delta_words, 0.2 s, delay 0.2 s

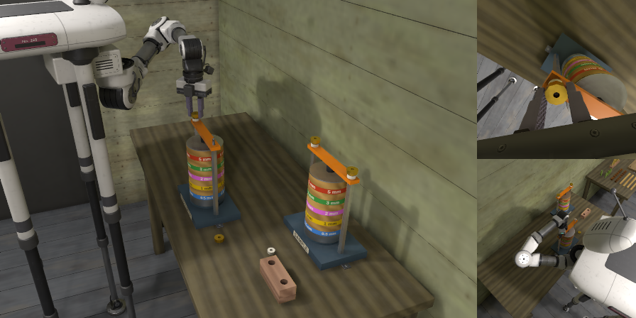R -150 594 1393, 1 100 0, 92 -1 -38, 29. Base. Camera 1673, 0 49 87, 100 0 0

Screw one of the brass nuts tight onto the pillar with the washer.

R right 0 cw 47 close 29 B500500500
